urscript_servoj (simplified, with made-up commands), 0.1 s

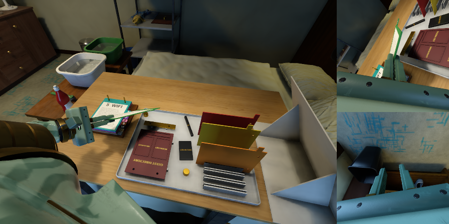R joints -21 18 -15 47 128 28 -72, 23 -442 456, 10 -41 -91, 79 59 -18, 30. L joints -43 9 54 138 102 -55 94, 283 433 959, 92 -11 -38, -38 -53 -76, 2. Torso joints 324. Base. Head 39 46. Camera 134 51 1361, 54 44 -72, 63 -78 0
right: servoj([-0.3700, 0.3201, -0.2540, 0.8145, 2.2423, 0.4818, -1.2576])
right: rq_move(186)
left: servoj([-0.7562, 0.1639, 0.9438, 2.4069, 1.7719, -0.9543, 1.6416])
left: rq_move(250)
set_torso([0.324])
set_base([0.000, 0.000, 0.0000])
set_head([0.6811, 0.8018])

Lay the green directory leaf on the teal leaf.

right: servoj([-0.3656, 0.3177, -0.2530, 0.8047, 2.2359, 0.4776, -1.2515])
left: servoj([-0.6790, 0.0462, 0.9153, 2.3969, 1.5458, -0.8515, 1.4955])
left: rq_move(255)
set_torso([0.325])
set_head([0.6793, 0.8027])
